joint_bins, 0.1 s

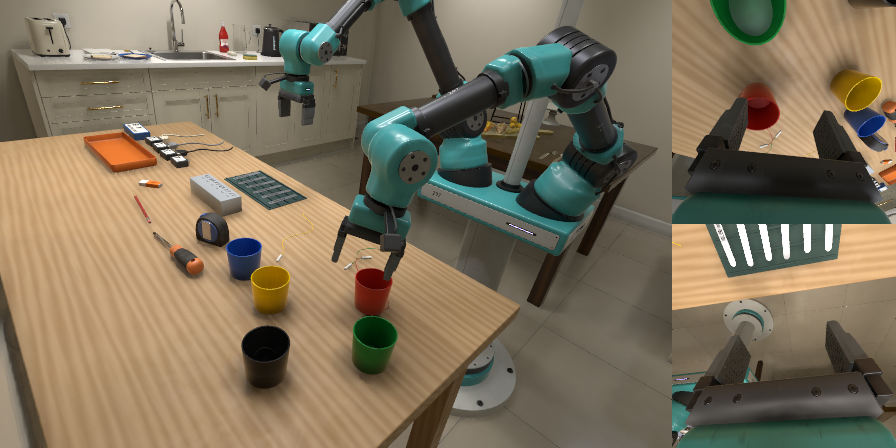R joints 15 18 108 -25 51 0, 508 -489 208, 0 0 -100, 0 -100 0, 94. L joints -17 60 64 -21 52 62, 810 60 124, 18 -10 -98, 55 -81 19, 82. Camera 1240 378 489, -65 -58 -49, -70 70 9

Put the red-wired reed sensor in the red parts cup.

128 128 128 128 128 128 255 127 129 130 125 136 122 244
